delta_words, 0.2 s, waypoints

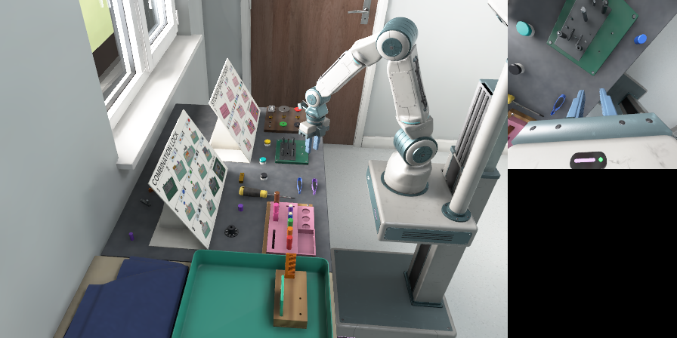R 222 912 1305, -1 100 0, 81 1 58, 28. Base. Camera 1005, 0 61 79, 100 0 0

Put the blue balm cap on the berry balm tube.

R right 25 down 9 away 102 tipaway 0 B500500500
